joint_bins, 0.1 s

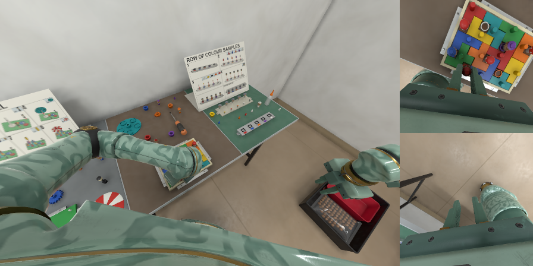R joints 94 81 -118 118 -126 75 -80, 347 -400 79, 0 0 -100, -99 -16 0, 26. L joints 57 29 -90 128 98 -141 24, 300 128 62, 15 23 -96, 82 -57 -1, 18. Torso joints 356. Base. Camera 132 14 584, 59 11 -80, 19 -98 0

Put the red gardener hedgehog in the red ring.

128 128 128 128 128 128 128 61 126 128 129 127 125 129 125 0 128 128 128 128
